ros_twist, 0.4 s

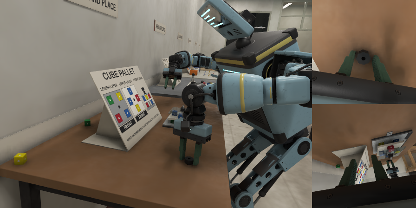R 416 -253 145, 31 62 -72, -89 45 0, 34. L 505 370 17, 2 1 -100, 66 -76 0, 40. Base. Camera 754 980 352, -20 -95 -24, -98 20 5

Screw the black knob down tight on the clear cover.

right_twist: {linear: {x: 0.000, y: 0.000, z: 0.000}, angular: {x: 0.00, y: 0.00, z: 0.00}}
right_gripper: {position: 0.034}
left_twist: {linear: {x: 0.000, y: 0.000, z: 0.016}, angular: {x: 0.00, y: 0.00, z: 0.00}}
left_gripper: {position: 0.000}
cmd_vel: {linear: {x: 0.000, y: 0.000}, angular: {z: 0.000}}
